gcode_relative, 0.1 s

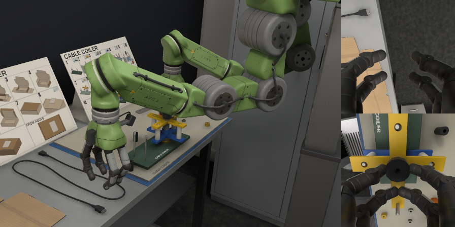R 415 -1 136, 0 0 -100, 99 -13 0, 28, tips 18 -22 147, 18 22 147, -18 6 142, -18 -6 142. L 336 565 202, 1 0 -100, -96 28 -1, 35, tips 18 25 147, 18 -25 147, -18 -25 147, -18 25 147. Base. Camera -95 1259 737, 34 -85 -41, -91 -40 7

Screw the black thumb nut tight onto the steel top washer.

T1 G91 G1 X-0.3 Y-0.2 Z0.4 A0.0 B0.0 C0.0 S13.0
T1 M100 (thumb) 0.0 -1.8 0.6
T1 M100 (index) 0.0 2.3 1.3
T2 G91 G1 X0.0 Y0.0 Z0.0 A0.0 B0.0 C0.0 S35.2
